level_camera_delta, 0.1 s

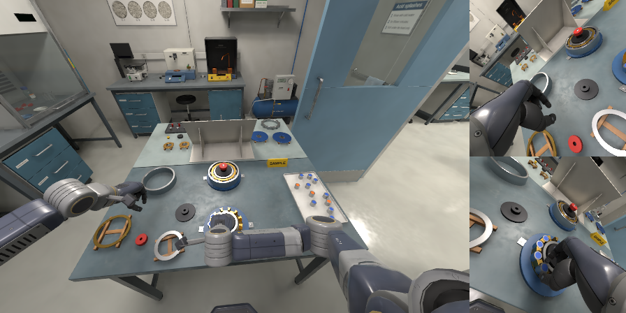R -62 619 256, 0 100 0, -8 0 100, 12, tips 15 29 124, 15 66 125, 6 45 63, -10 43 56, -22 42 50. L -341 510 318, 0 100 0, -9 0 -100, 6, tips 15 -32 125, 16 -62 125, 6 -44 74, -10 -40 66, -22 -39 60. Base. Camera 682, 0 66 76, 100 0 0

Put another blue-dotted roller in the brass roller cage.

R500500500500500500505t500496500i500504500m500500501r500500500l501499501 L500500500500500500499t500500499i500500500m500500500r500500499l500500500 B500500500
